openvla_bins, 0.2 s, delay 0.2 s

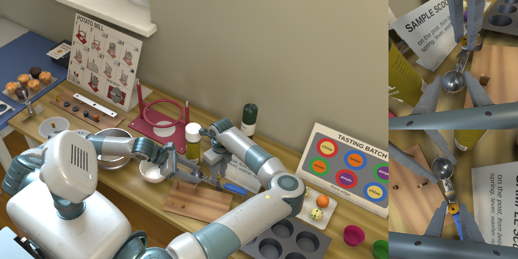R 94 181 1544, -1 69 72, 76 -46 45, 30. L 10 179 1594, 76 42 49, 5 72 -69, 52. Base. Camera 1317, 1 -69 -72

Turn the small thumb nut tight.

128 128 128 129 69 67 59 128 128 128 128 128 128 92 128 128 128
